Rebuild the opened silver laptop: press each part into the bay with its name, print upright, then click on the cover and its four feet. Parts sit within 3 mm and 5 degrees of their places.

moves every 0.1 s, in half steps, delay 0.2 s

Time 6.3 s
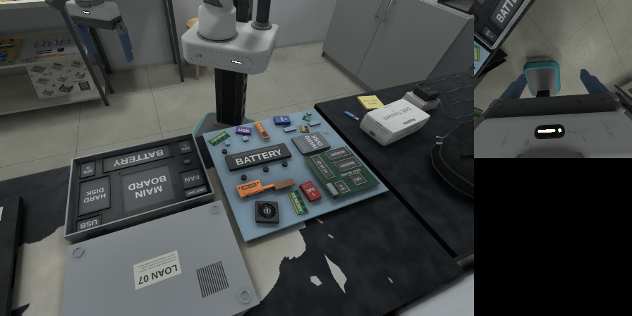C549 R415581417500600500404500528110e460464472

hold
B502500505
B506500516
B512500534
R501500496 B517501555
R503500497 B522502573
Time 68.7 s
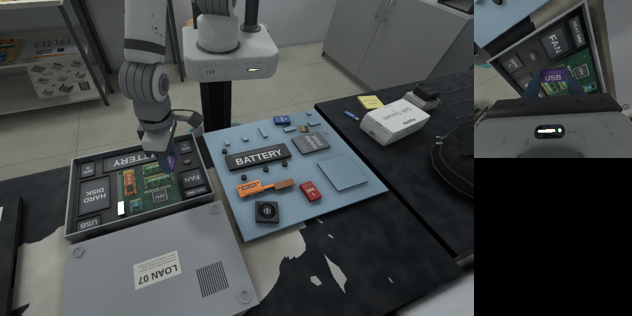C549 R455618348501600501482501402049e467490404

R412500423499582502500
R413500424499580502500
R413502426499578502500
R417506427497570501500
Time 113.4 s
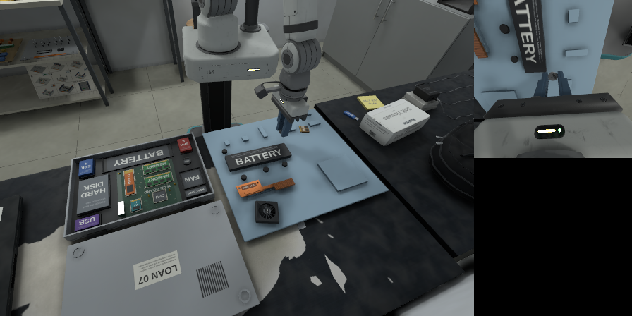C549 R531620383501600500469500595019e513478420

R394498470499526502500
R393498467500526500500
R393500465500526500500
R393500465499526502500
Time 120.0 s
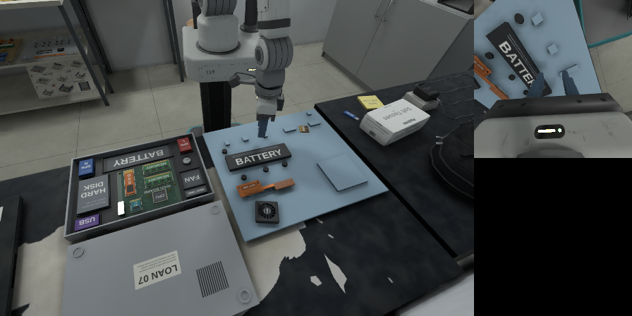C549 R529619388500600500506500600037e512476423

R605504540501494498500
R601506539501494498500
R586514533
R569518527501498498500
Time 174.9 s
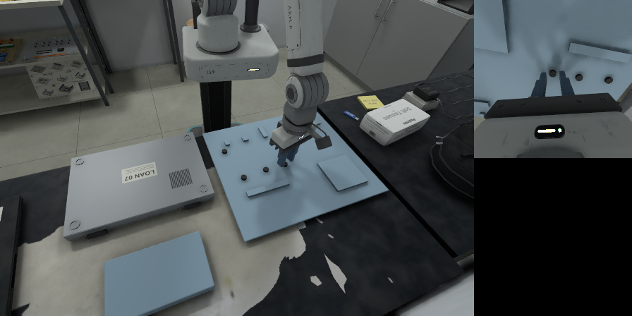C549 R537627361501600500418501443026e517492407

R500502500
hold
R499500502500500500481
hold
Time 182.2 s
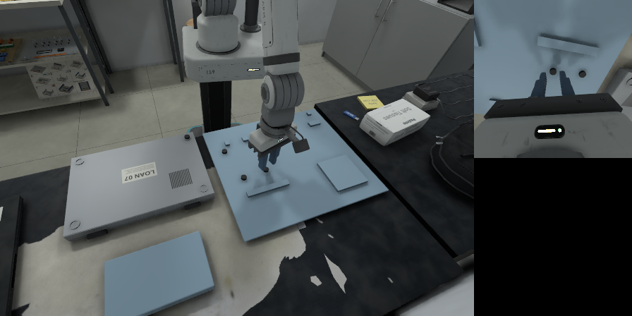C549 R523624356500600500418501443027e508489406

hold
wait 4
R502510501
R500520500
R499524502
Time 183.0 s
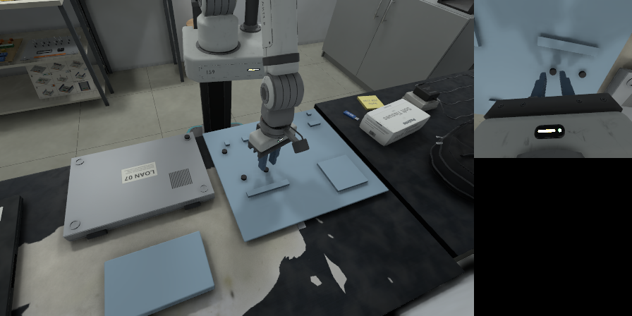C549 R523625356501600500418501443027e508489406

R500520500
R500512500
R500508500
hold
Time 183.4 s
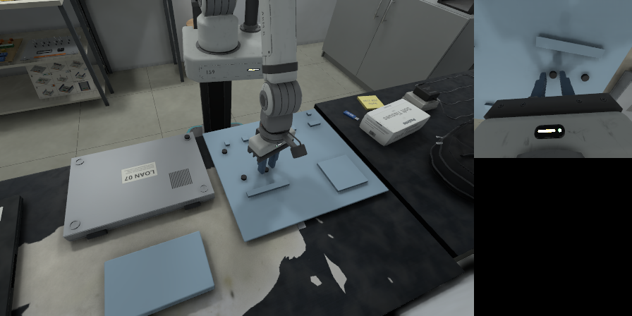C549 R523629356501600500418501443027e509492403

hold
R500500500500500500481
hold
hold
hold
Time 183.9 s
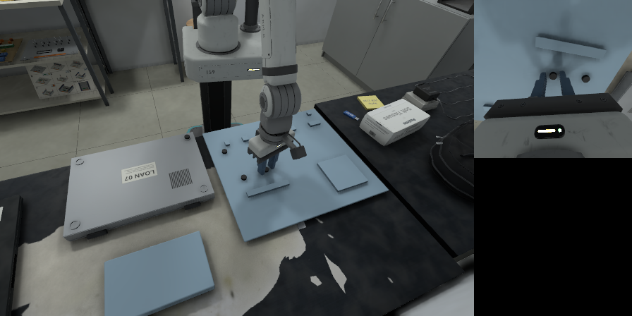C549 R523629356501600500418501443027e509492403

hold
hold
hold
hold
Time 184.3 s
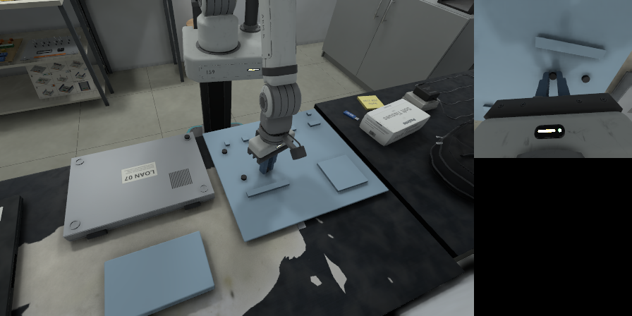C549 R523629356501600500418501443015e509492403

R500484500
R497468501
R478454500
R454454502
R422466502
R400480503
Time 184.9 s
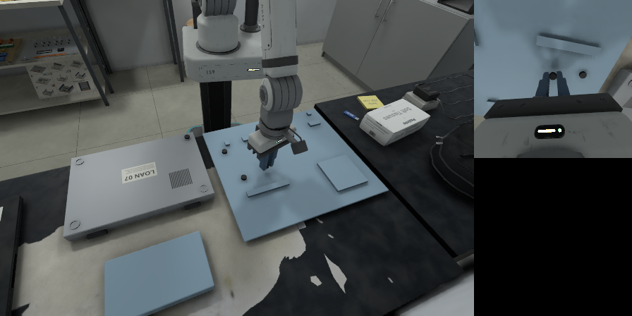C549 R519621356501600500418501443015e505487407

R390492501
R388498502
R388500502
R388500502
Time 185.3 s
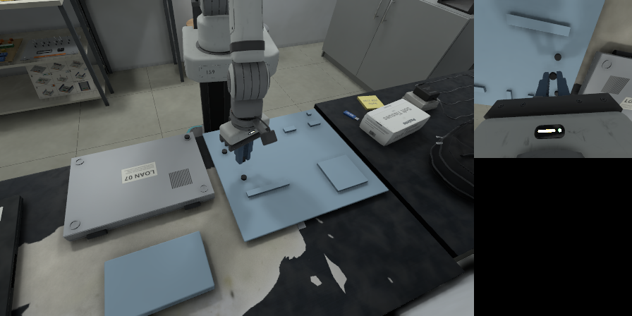C549 R501619357501600500418501443015e493484408

R389500500
R390500501
R390500503
R388498502
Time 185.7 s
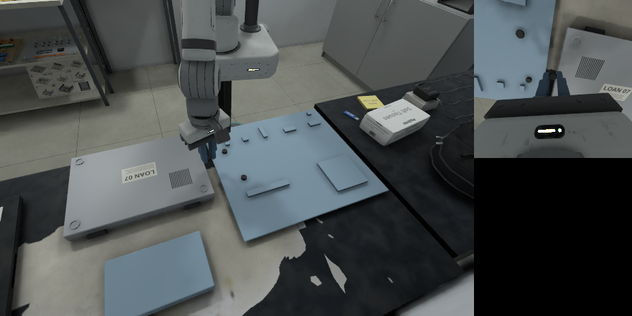C549 R476619357501600500418501443015e480484408

R388498502
R388500502
R388500502
R388500502
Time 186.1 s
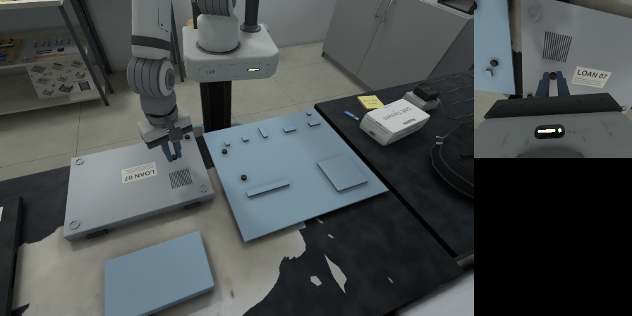C549 R453619357501600500418501443015e467485409

R388500502
R388500502
R388500502
R389498500
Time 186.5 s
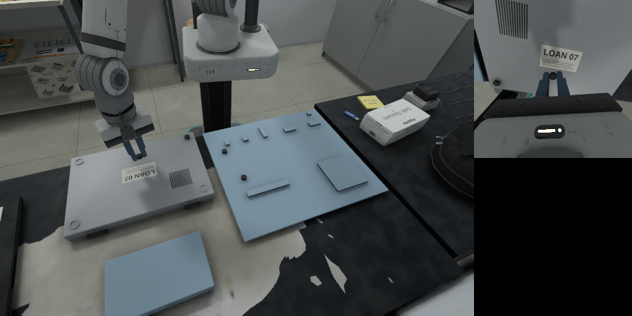C549 R430619358501600500418501443015e455488410

R390500501
R394504502
R409508504
R426510502
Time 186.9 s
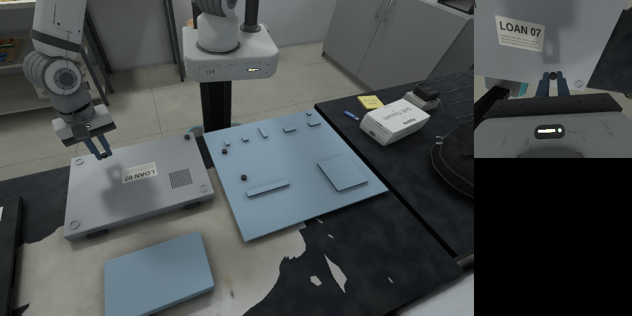C549 R408619358501600500418501443015e443494411

R452514501
R473514498499500502500
R490510498
hold
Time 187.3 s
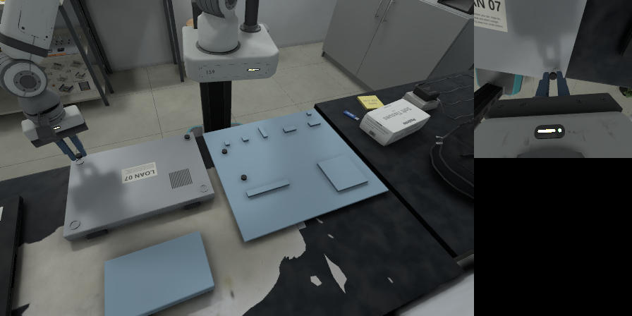C549 R397622358501600500418501443015e437499411

hold
hold
R500506500
R499512502
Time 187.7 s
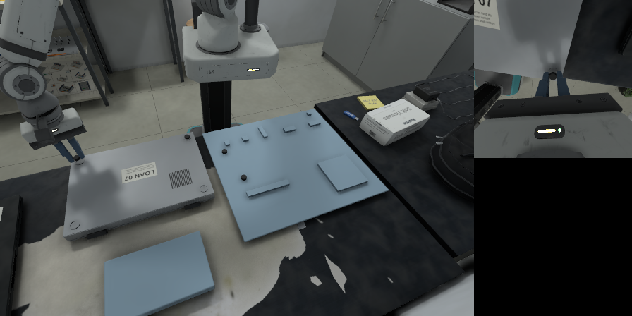C549 R397622358500600500418500443015e437499411

R499514502
R500510500
R500514500
R499522502
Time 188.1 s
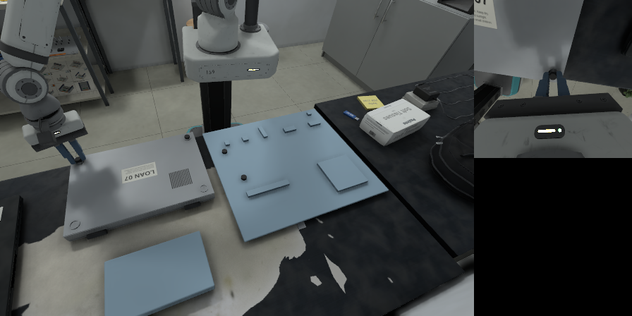C549 R396625358501600500418500443015e436501410

R499528502
R499534502
R499534502
hold
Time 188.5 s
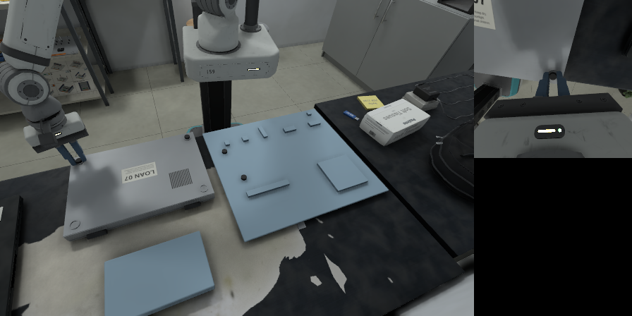C549 R396625358500600499418500443015e435501409

hold
R499518502
R499506502
R499500502
R499498502500500500510
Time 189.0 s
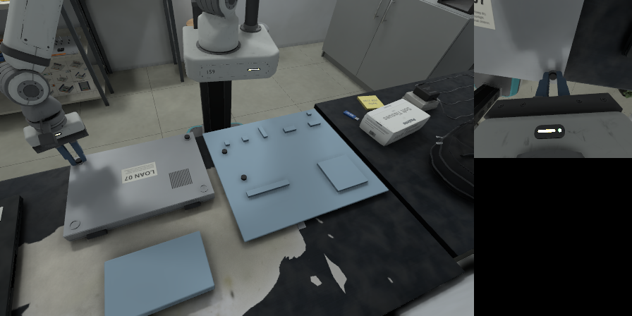C549 R396625358501600500418500443015e436501410

R499498502500500500507
hold
hold
R500496500
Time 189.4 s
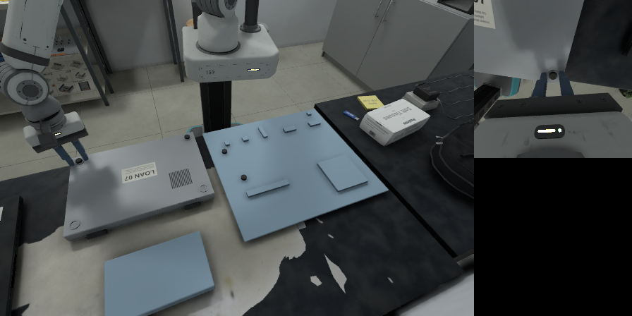C549 R396625358501600500418500443022e436501410

R502484501
R510472502500500500505
R541468505
R573474511
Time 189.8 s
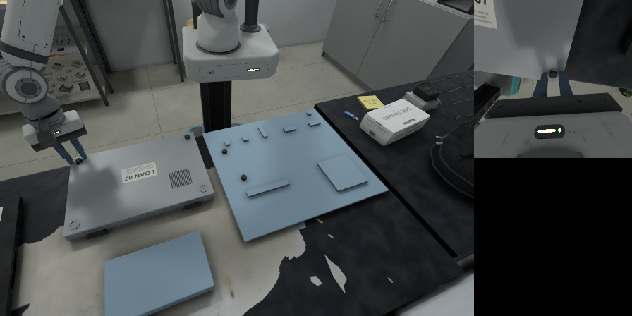C549 R397622358501600500418500443022e437499411

R599484515
R609492516
R614498516
R614500516
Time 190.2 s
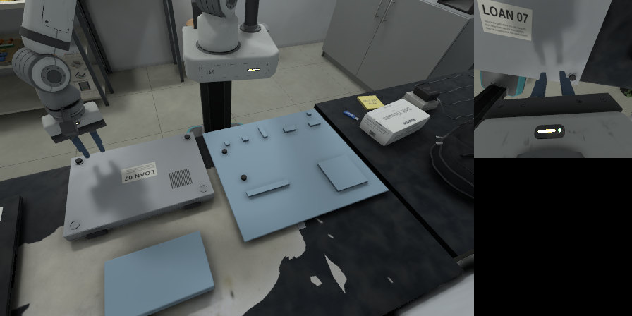C549 R415619361500600500418500443027e447490412

R613500518
R611500517
R611500517
R613500518
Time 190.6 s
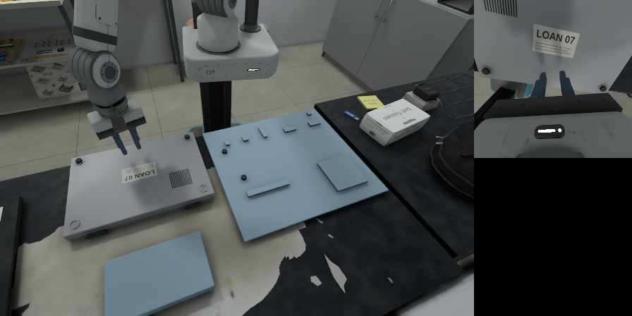C549 R438619364500600500418500443027e459484413

R613500518
R614500516
R612500515
R611500517
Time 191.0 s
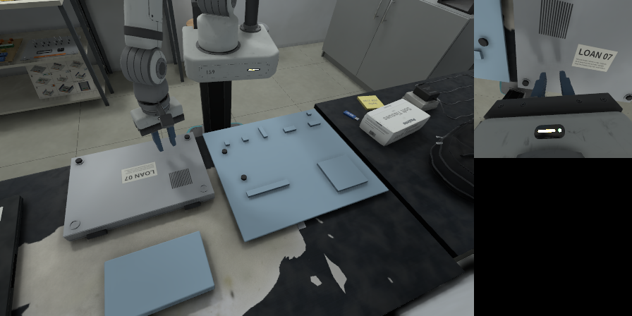C549 R464619368500600500418500443027e472480413

R611502517
R609506516
R594512512
R575518512
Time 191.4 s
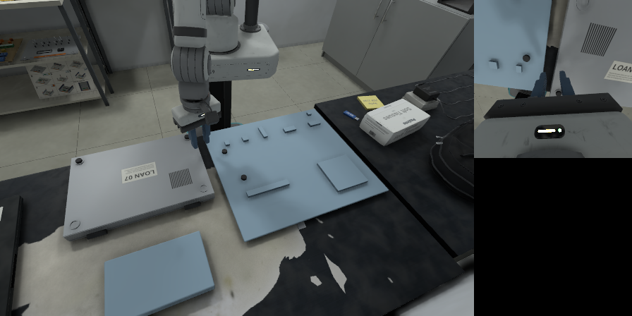C549 R483619371500600500418500443027e485479414

R547522507
R523520502
R506512500
hold
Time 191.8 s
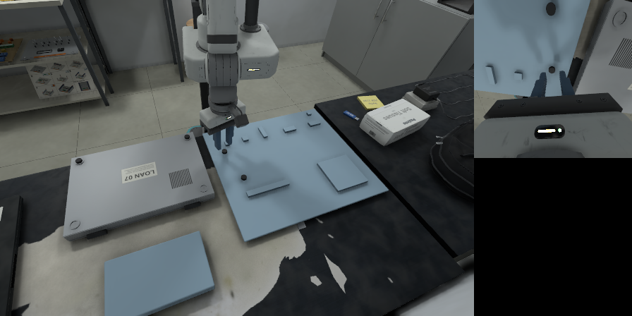C549 R494623373500600500418500443027e491481412

hold
hold
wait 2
R500510500
R500520500
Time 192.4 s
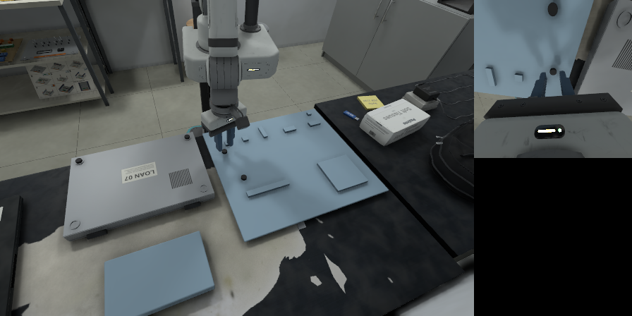C549 R494624373500600500418500443027e491481411

R500524500
R500518500
R499512502
R500508500
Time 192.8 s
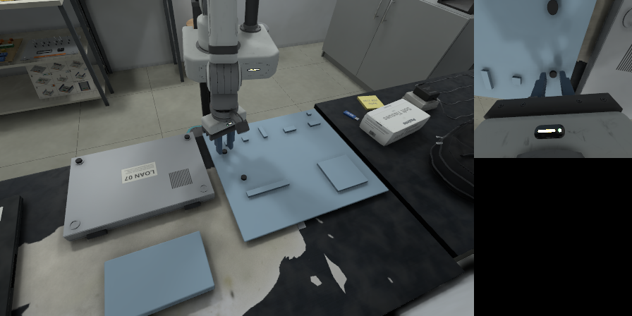C549 R494628373500600500418500443027e491484408

hold
hold
R500500500500500500481
hold
hold
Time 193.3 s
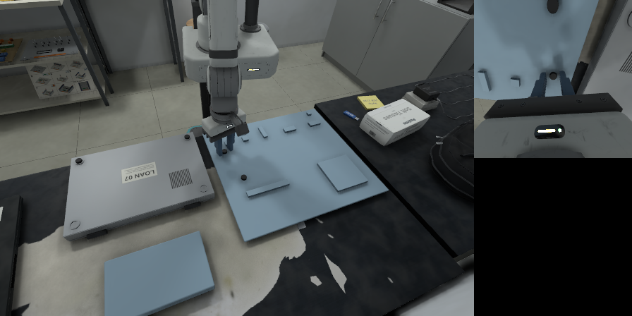C549 R494629373500600500418500443027e492484407

hold
hold
hold
hold
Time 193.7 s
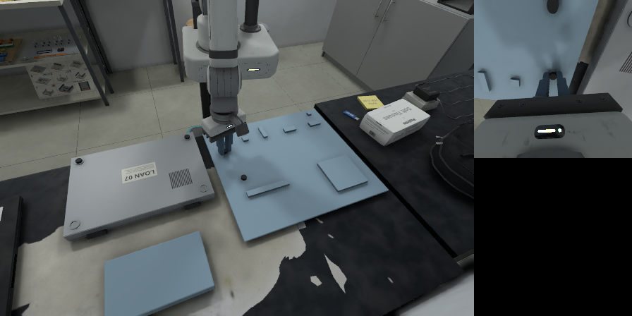C549 R494629373500600500418500443014e492485407

hold
R500484500
R499466497
R493454484
R486456465
R477468431
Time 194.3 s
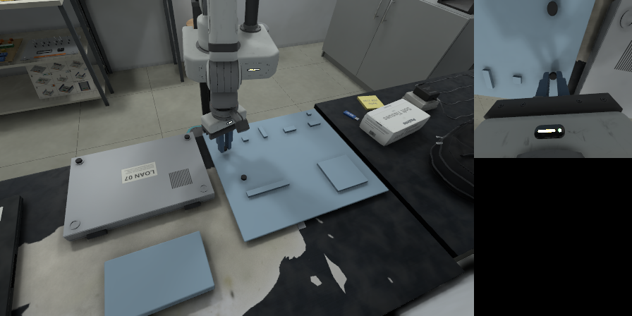C549 R494624372500600500418500443014e491481411

R469482409
R463494396
R463502396
R467508408
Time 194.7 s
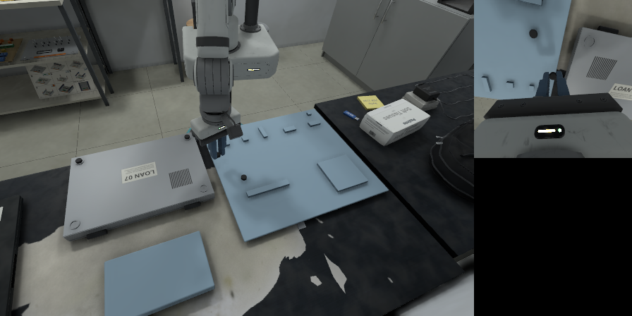C549 R487619352501600500418501443014e487484407

R475512426
R482514452
R490514475
R497510490
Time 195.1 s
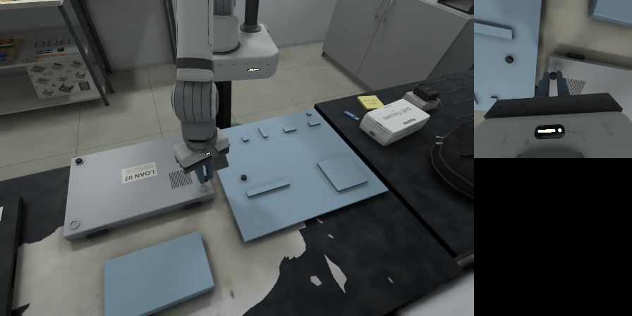C549 R482621339501600500418501443014e484492400

hold
hold
hold
R499506502
R499512502
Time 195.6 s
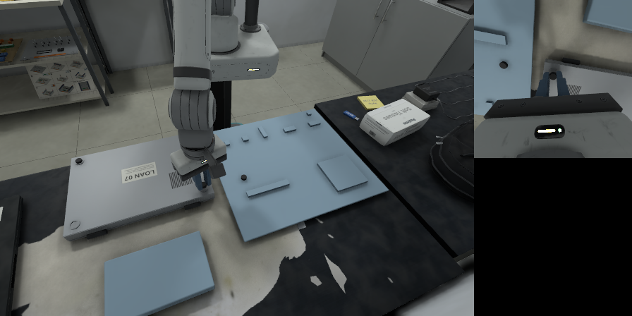C549 R482622338500600500418500443014e484494398

R500514500
R500510500
R500514500
R499520502
